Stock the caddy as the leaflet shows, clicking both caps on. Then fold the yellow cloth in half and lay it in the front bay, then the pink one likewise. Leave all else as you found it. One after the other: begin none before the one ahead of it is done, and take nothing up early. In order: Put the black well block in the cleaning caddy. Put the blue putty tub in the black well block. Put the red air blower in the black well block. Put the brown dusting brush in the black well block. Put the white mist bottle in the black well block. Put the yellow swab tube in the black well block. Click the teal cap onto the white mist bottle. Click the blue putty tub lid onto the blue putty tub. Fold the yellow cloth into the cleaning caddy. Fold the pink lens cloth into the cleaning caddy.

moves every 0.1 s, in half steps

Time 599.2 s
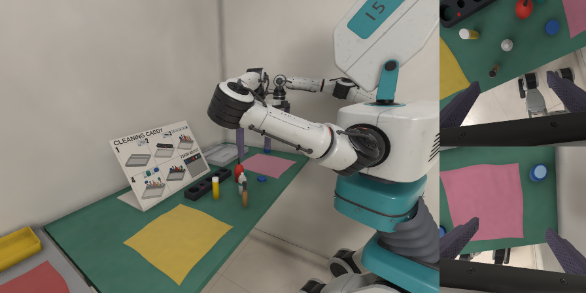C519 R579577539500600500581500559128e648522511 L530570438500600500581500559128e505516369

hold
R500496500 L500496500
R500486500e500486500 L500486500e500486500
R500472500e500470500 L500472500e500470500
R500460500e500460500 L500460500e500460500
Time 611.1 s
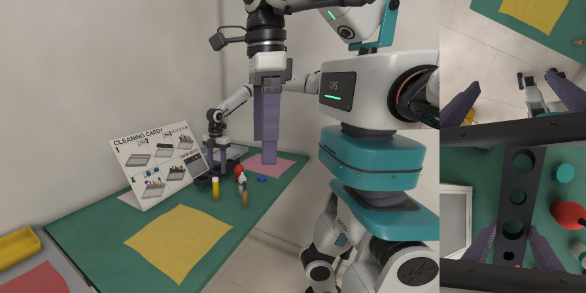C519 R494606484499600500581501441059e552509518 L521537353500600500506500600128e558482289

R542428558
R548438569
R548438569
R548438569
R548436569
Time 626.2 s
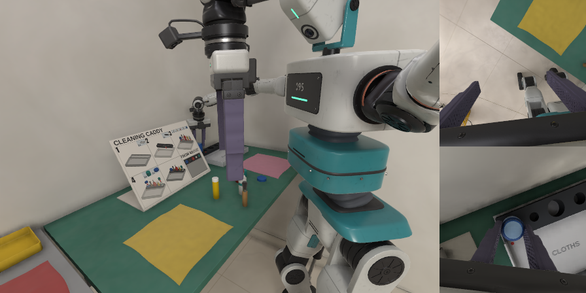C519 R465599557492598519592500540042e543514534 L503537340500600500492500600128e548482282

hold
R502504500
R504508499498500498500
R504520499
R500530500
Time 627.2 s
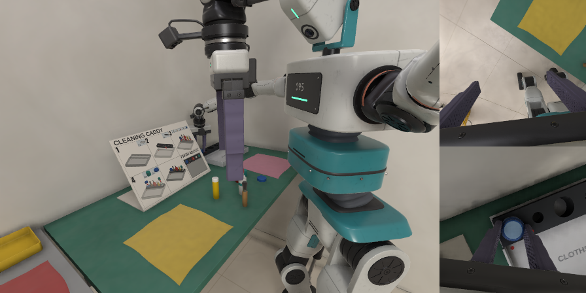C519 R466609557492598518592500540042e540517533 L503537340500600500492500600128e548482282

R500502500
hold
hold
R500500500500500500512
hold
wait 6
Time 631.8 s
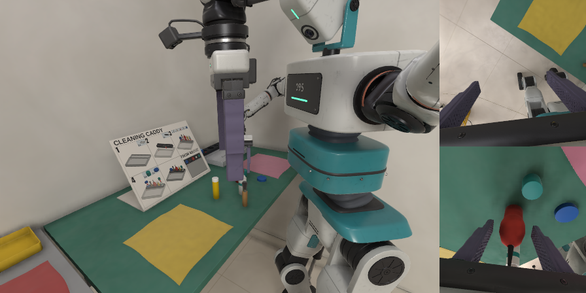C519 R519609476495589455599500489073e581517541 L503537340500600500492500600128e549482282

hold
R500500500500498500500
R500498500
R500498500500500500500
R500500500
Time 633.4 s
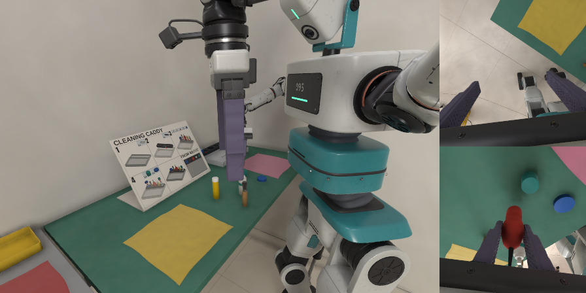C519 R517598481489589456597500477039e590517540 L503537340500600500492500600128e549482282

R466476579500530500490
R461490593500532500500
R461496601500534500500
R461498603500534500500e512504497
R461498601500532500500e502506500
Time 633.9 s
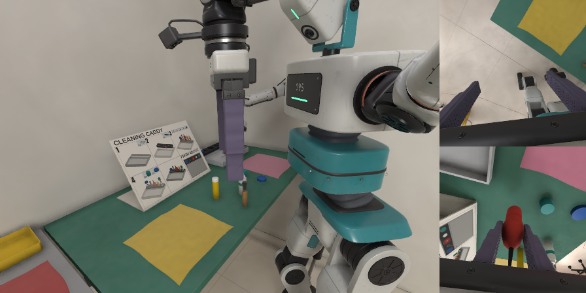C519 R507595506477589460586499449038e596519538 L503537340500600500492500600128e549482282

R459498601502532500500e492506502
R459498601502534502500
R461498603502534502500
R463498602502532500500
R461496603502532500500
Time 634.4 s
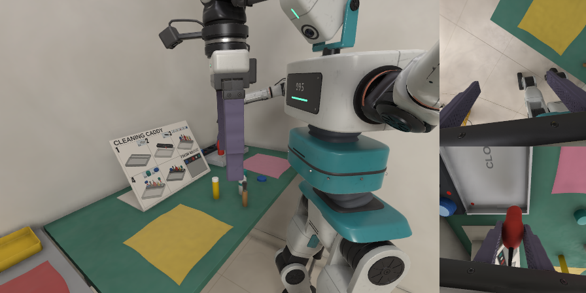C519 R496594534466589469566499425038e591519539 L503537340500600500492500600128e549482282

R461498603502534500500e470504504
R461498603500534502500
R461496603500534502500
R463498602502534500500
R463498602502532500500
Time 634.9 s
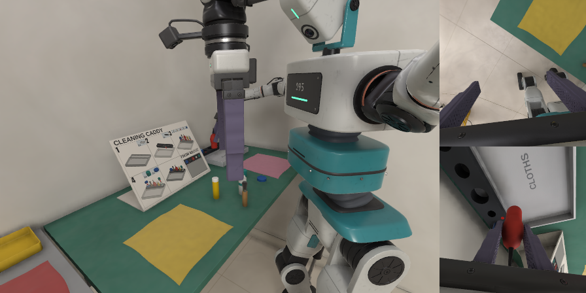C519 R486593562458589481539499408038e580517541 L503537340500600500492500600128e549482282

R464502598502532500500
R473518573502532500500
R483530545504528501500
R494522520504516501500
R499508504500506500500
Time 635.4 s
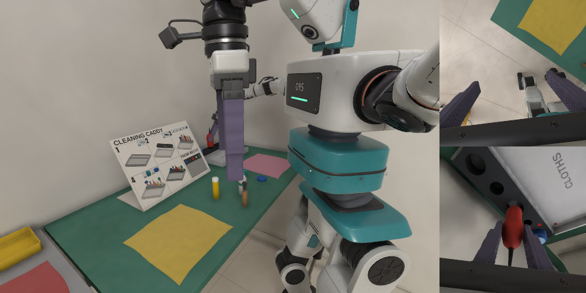C519 R480597579455589493516500401038e569516541 L503537340500600500492500600128e549482282

hold
hold
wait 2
R502502498
R502508498
R502520500
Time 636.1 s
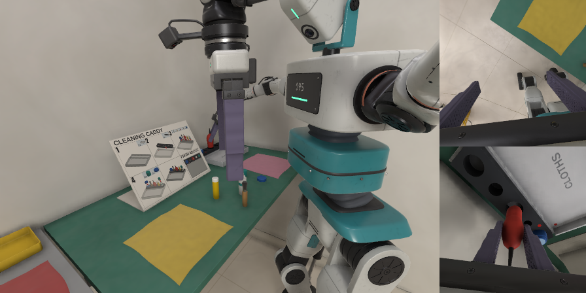C519 R480598578455589493515500401038e569516541 L503537340500600500492500600128e549482282

R500530500
R500534500
R500532500502500500500
R500526502
R500516500
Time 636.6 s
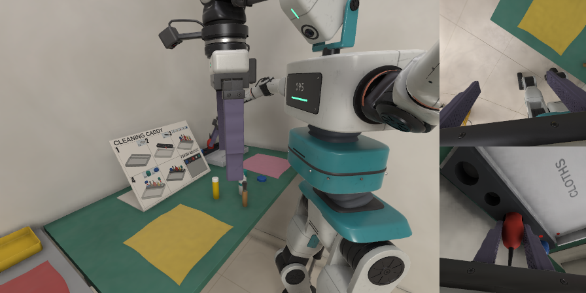C519 R480606579455589493515500401038e565516541 L503537340500600500492500600128e549482282

R500508500
hold
hold
hold
R500500500500500500519
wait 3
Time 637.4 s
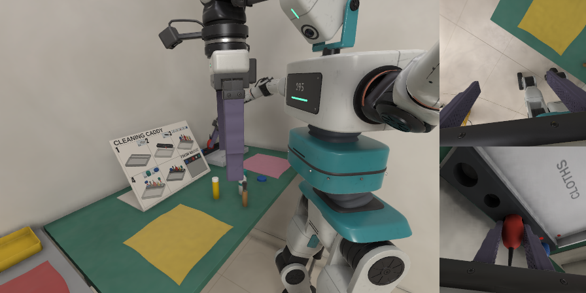C519 R480607578455589493515500401038e564516541 L503537340500600500492500600128e549482282

hold
hold
hold
hold
R500454498
R500408498
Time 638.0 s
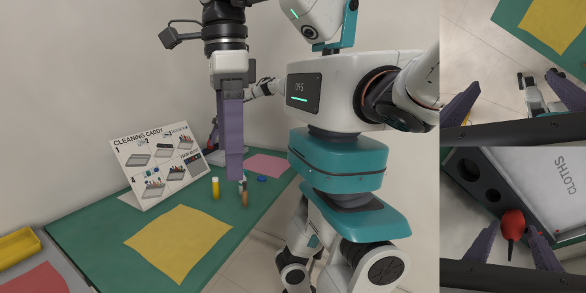C519 R480601578455589493515500401057e567516541 L502537340500600500492500600128e549482282

R500388500
R501394496
R509420474499498494500
R517450445500494490500
R523478417503490487500
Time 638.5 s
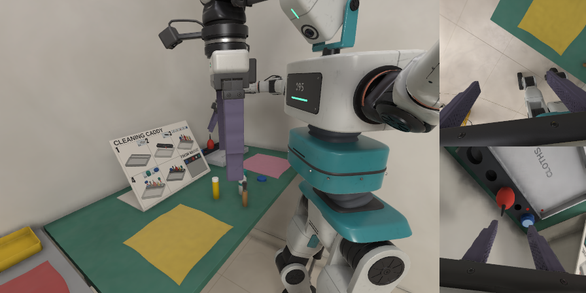C519 R483579570459591493518500402057e576516541 L503537340500600500492500600128e548482282

R527498400502490483491e530508497
R528508394502490481500
R529508391502488481500
R531508391504488481500
R529508391504488481500
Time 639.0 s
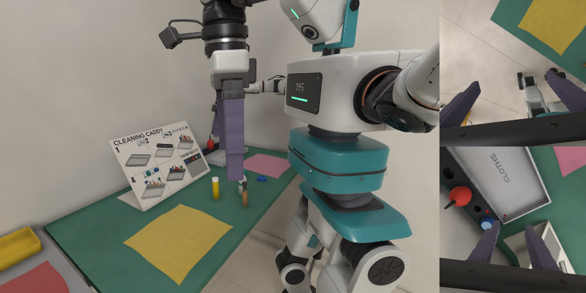C519 R490581541476597494527501404048e582516541 L503537340500600500492500600128e548482282

R529508391502488483500
R529508391502490483500
R529506391504490481500
R529506391504488481500
R528506394504488483500
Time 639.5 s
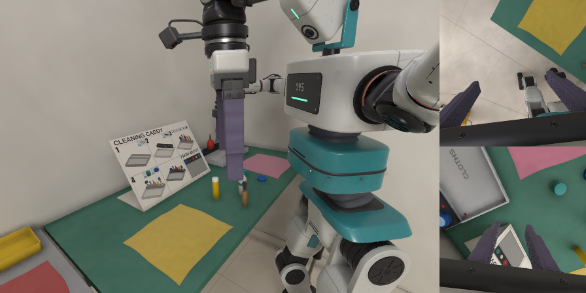C519 R498582512492600497537501407048e575514541 L503537340500600500492500600128e549482282

R530506393506488482500
R530506393506490482500
R530506393506490482500
R528506394506488482500e400490475 Le502500500
R528504395507488484500e391486462
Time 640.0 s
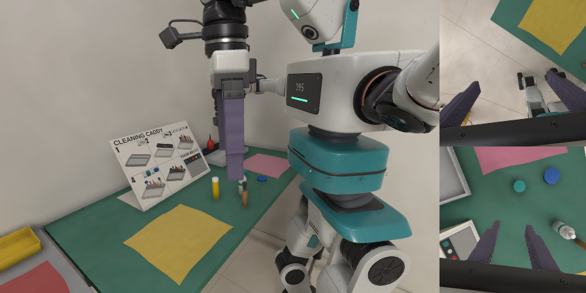C519 R506584482508600505547501412048e552513538 L503537340500600500492500600128e549482282

R529502397507490484500e389490451
R530506395507490484500e389492441
R528506395507490484500e386494421
R528504395509490484500e390496408
R528502395509490484500e400502397 Le498504500
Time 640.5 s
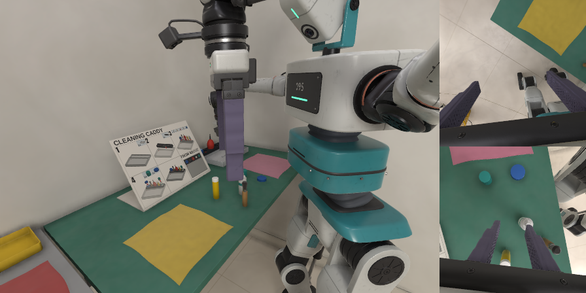C519 R514585454522596516555501417048e520511519 L503537340500600500492500600128e549481282

R528502394507490484500e412504386
R528504395507490486500
R525506400507490486500
R519520426506492490500
R511532457503496493500
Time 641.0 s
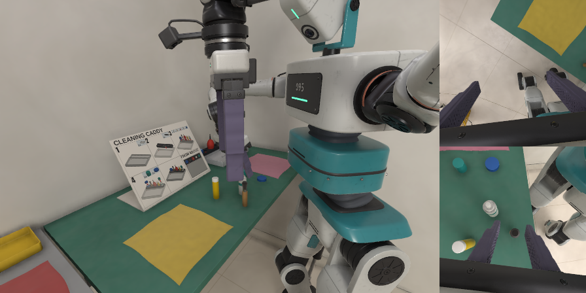C519 R520588430531592526562501422048e501514488 L503537340500600500492500600128e548482282

R504524483500498498500
R501510496
hold
hold
R498530500
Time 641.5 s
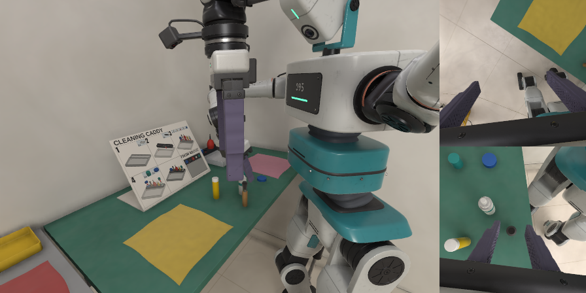C519 R520591428531592525563500422048e500516485 L503537340500600500492500600128e548482282

R498562500
R500574500
R500568498
R500554498
R498536500
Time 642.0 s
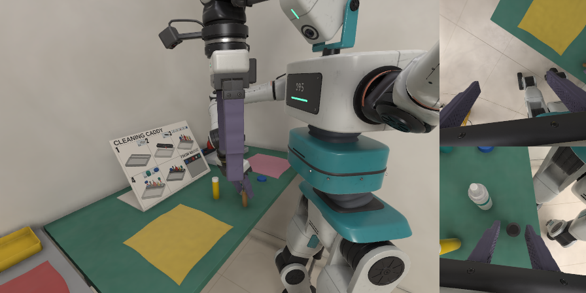C519 R520608428532591526563500422048e501525483 L503537340500600500492500600128e548482282

R498518500
R500506500
hold
hold
R500500500500500500460
R500500500500500500460
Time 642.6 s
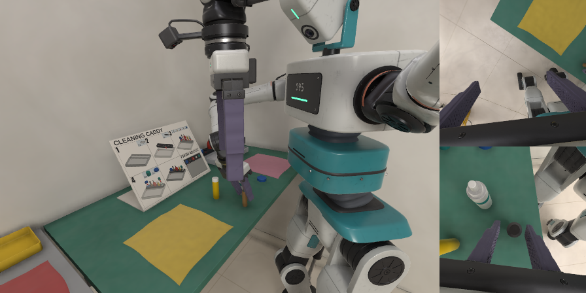C519 R520610428531591525563500422048e501526483 L503537340500600500492500600128e548482282

R500500500500500500460
hold
R500500500500500500464
hold
R500492500
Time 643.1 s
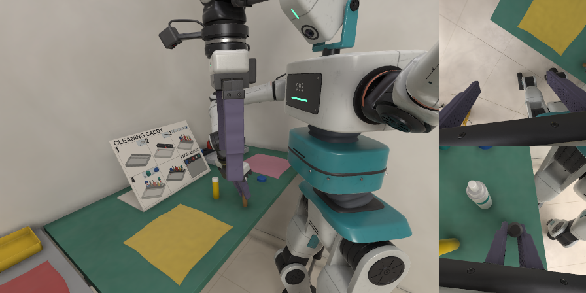C519 R520609428531591525563500422018e501526483 L503537340500600500492500600128e548482282

R500454500
R500414500
R500396500
R499396504e498440511
R494412520502494498500
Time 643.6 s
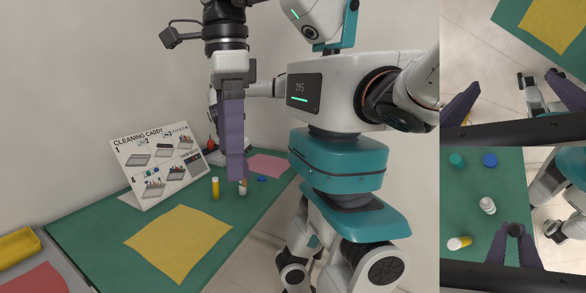C519 R520586429531592525563500422018e501515486 L503537340500600500492500600128e548482282

R488434539502488498500
R478464568502478498500
R469488593502472500500
R466500604500468500500e536474570
R466502604500466500500e542470571
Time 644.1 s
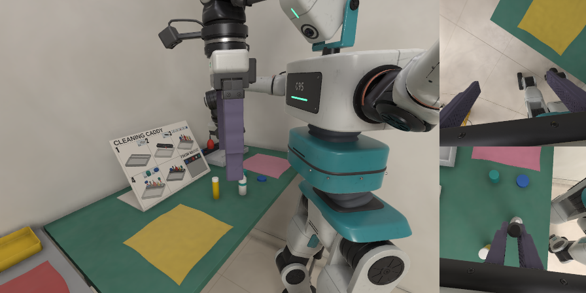C519 R513579451525592531580499440018e507507501 L503537340500600500492500600128e548482282

R465500602502466500500e546482572
R466500604502468500500
R464498604502468502500
R463500602502466502500
R463500602502466502500
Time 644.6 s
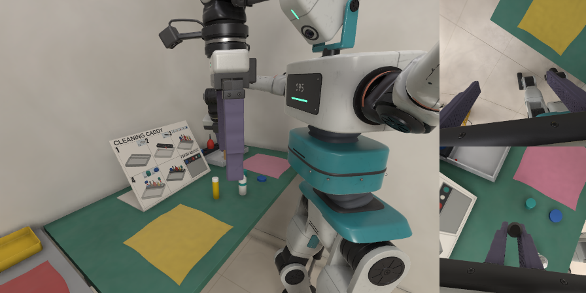C519 R503579479514592538594499467018e522506520 L503537340500600501492499600128e549482282

R465500602500466500500
R465500602500466500500
R463500602502468502500
R463500600502468502500
R463500600502466502500
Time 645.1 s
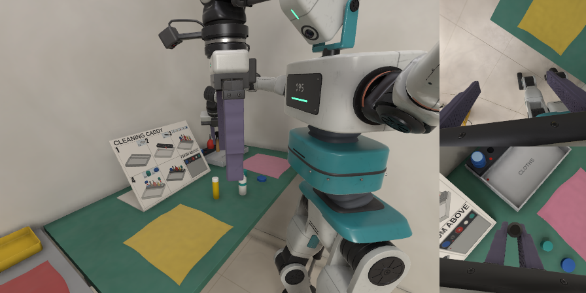C519 R494580507502592540600499498018e542509534 L503537340500600501492499600128e549482282

R463500602500466502500
R463498602500466500500
R463498600502466500500
R462500598502466502500
R462500598500468502500
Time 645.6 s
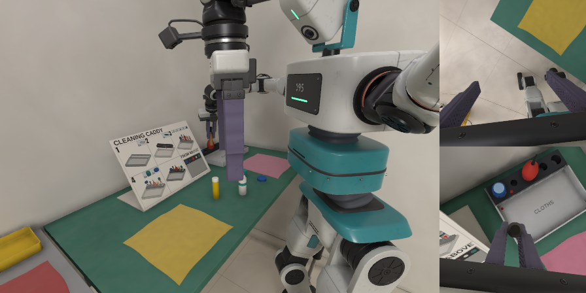C519 R484580535489592538596499529018e559513540 L503537340500600501492499600128e549482282

R463498600500468502500
R463500600500466502500
R464500598500466502500
R464502596500468502500
R466508587502470502500
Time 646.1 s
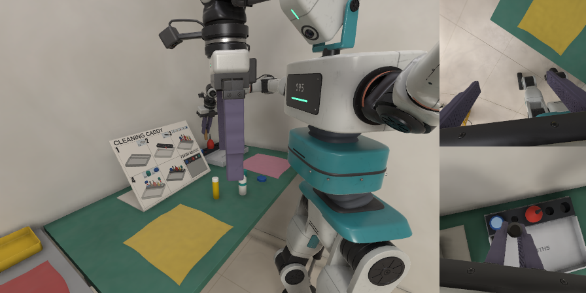C519 R475580562478592533583500556018e565514541 L503537340500600500492500600128e549482282

R476534559502480502500
R486560528500490502500
R492576508
R496576501
R500550498
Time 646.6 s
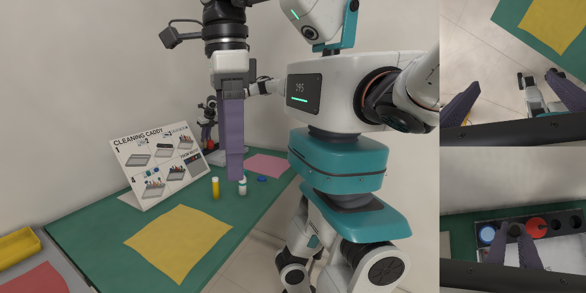C519 R473597568475592531578500562018e562515540 L503537340500600500492500600128e549482282

R500516498500498500500
R500500498
hold
hold
R500504502
R502510502
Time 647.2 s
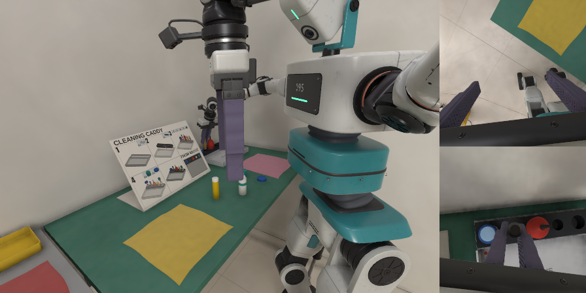C519 R472598568475592531578500563018e561515540 L503537340500600500492500600128e548482282

R502520502500500502500
R500530502
R500534500
R500534500
R500526500
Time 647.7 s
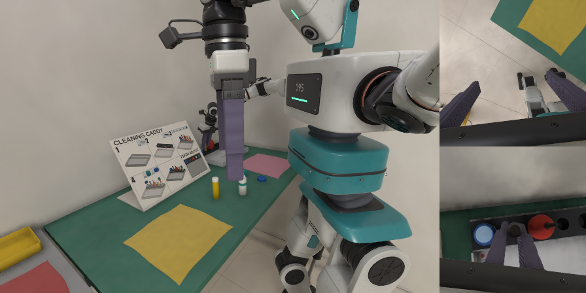C519 R473605569474591531578500563018e560516540 L503537340500600500492500600128e548482282

R500516500
R500508500
hold
hold
R500502498500500498513
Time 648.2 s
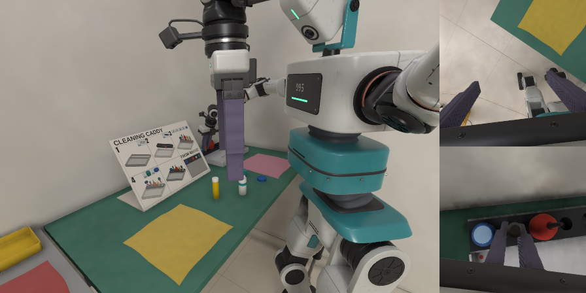C519 R473608569474591532578500563018e559516540 L503537340500600500492500600128e548482282

hold
hold
hold
R500500500
hold
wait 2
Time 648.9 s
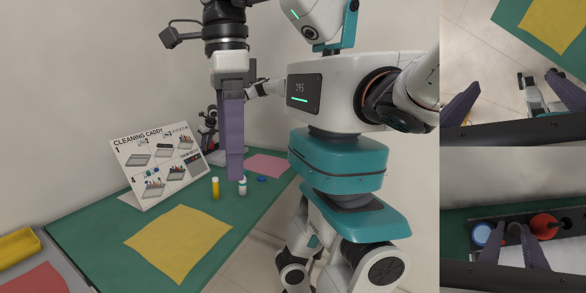C519 R473608568475592531578500563031e558516539 L503537340500600500492500600128e548482282

R500452500
R500406500
R503392495500502500500
R507406486500504500500
R519442455500508500500
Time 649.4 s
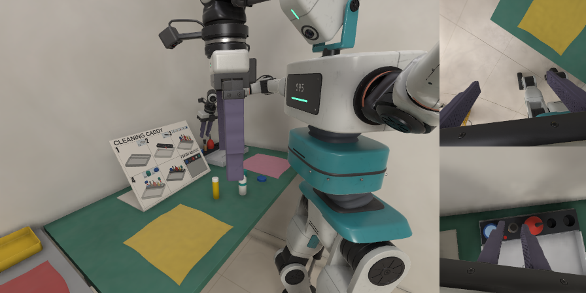C519 R474585566475591532579501561031e565515541 L503537340500600500492500600128e548482282

R532478423502516500528
R539496405502520500500
R539502397502520500500
R543506396500520500500
R543506396500520500500
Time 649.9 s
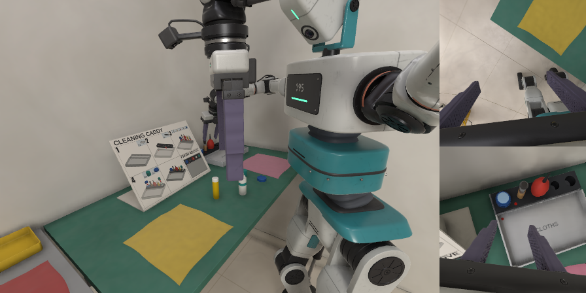C519 R484584539480591537589501546059e568514541 L503537340500600500492500600128e548482282

R543506396500520500500
R541506397500520498500
R543504396500520498500
R542506394500520498500e435494486 Le500500500
R542506394500520500500
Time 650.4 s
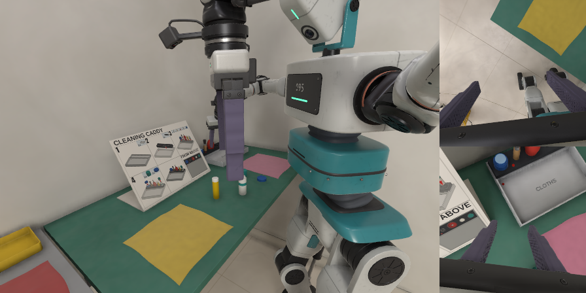C519 R495585511487590541596501529059e556514539 L503537340500600500492500600128e548482282

R543502396502522500500
R545506396500520498500
R543504396500520498500
R543504396500520498500e396500437
R540504395500520498500e395484423 Le500500500
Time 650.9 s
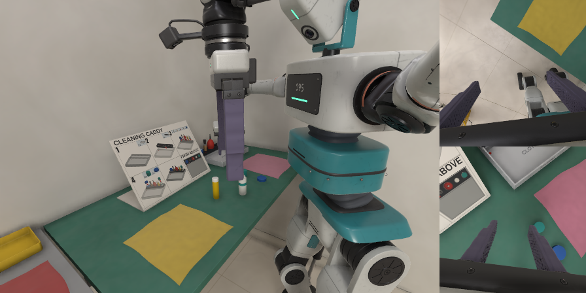C519 R507586483495590544599500510059e530514527 L503537340500600500492500600128e548482282

R540504395500520498500e397464406
R542504394500520500500e405456394
R543504396500520500500e419454385
R540508403500520498500e436476387
R531520426500516498500
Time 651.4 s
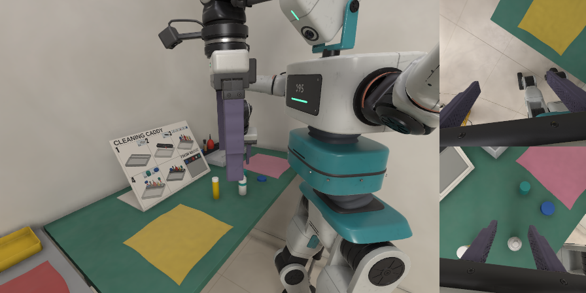C519 R518588456503589546600501492059e506505498 L503537340500600500492500600128e548482282

R519532455498510498500
R508524480
hold
R500502498
hold
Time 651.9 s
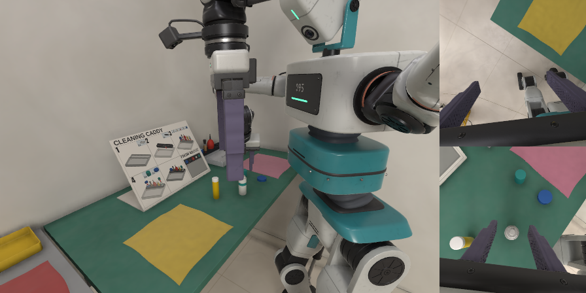C519 R519592452505589545599500489059e503508491 L503537340500600500492500600128e548482282

R500506500
R500528500
R502552500
R502564500
R502562498
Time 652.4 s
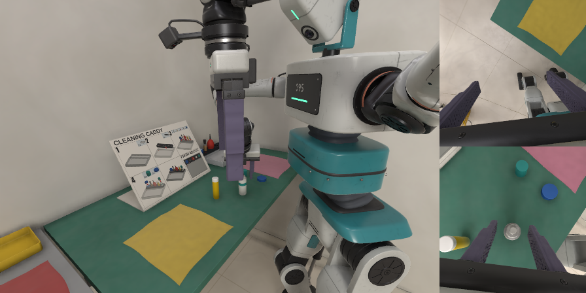C519 R520603452505589545599500489059e502514490 L503537340500600500492500600128e548482282

R500546500
R500530500
R500514500
hold
R500500500
hold
R500500500500500500460
R500500500500500500460
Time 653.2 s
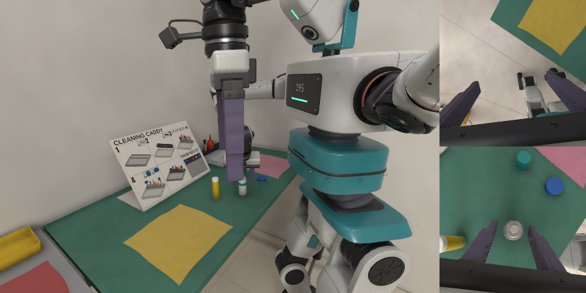C519 R520609452505589545599500489059e502519489 L503537340500600500492500600128e548482282

R500500500500500500460
hold
R500500500500500500460
R500500500500500500468
R498496502
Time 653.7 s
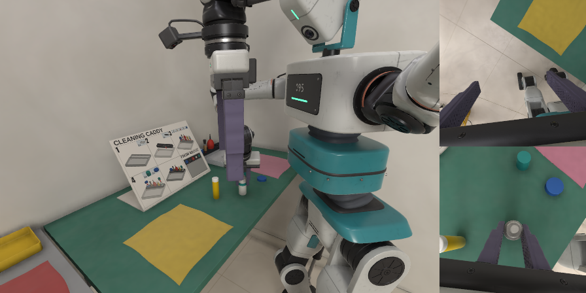C519 R520609452505589545599500489031e502519489 L503537340500600500492500600128e548482282

R498470517500498500500
R494446538500496500500
R489456570500494500500
R486480595502492500500e549468592
R485492608502490500500e565474600
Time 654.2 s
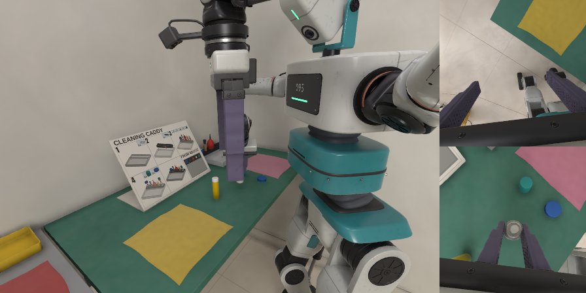C519 R518600466503589545600500494031e509511505 L503537340500600501492499600128e549482282

R483494608502488500500e578478602
R483494610502488500500
R483494608502490500500e607506595
R483494608502490502500e619520586
R483492610502488502500e628528572
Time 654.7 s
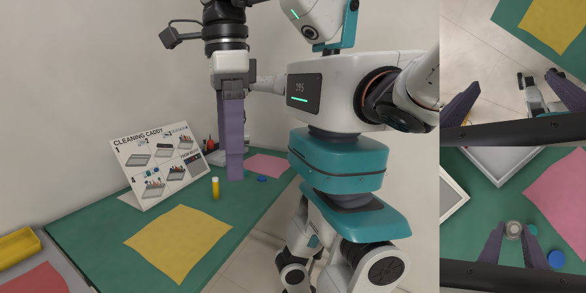C519 R513599495499590544600500504031e537510531 L503537340500600501492499600128e548482282

R484492612502488502500
R482492613502490500500
R481492611502490500500
R481492611502488502500
R481492611502488502500
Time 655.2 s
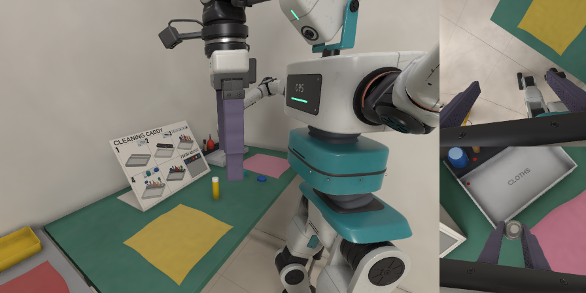C519 R509597525494590544599500515031e570517541 L503537340500600501492499600128e549482282

R481492611502490502500
R483494610502490502500
R483494610502490500500
R483492610502488500500e528510496
R481492609502488502500e524510497
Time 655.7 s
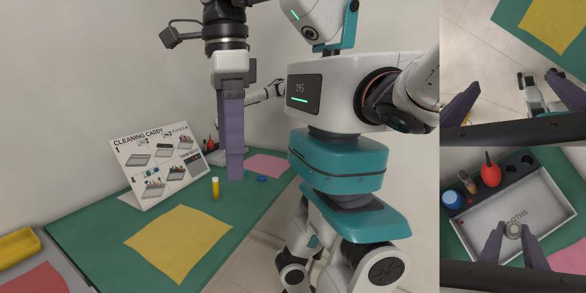C519 R505595555490590543597499525031e584520541 L503537340500600500492500600128e549482282

R481492609502490502500e508508498
R483492608502490500500
R480492607500488502500
R481492609500488502500
R481492609502490502500
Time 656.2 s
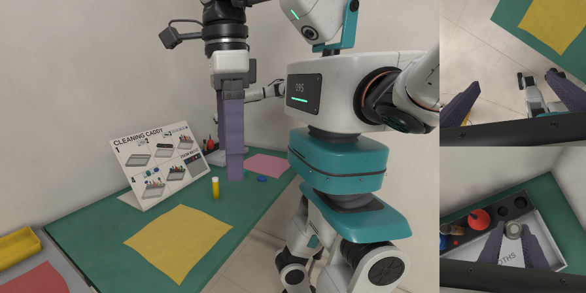C519 R500594585485590541594500535031e583520541 L503537340500600500492500600128e548482282

R480496603502490502500
R486512575502492500500
R489524545
R492518520502498502500
R497506505
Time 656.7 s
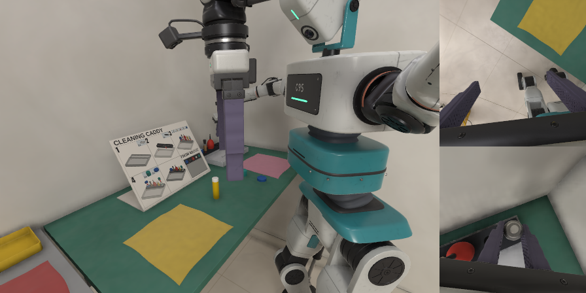C519 R497597603482589541592500540031e574517541 L503537340500600500492500600128e549482282

hold
hold
R498504498
R500510498
R500520498
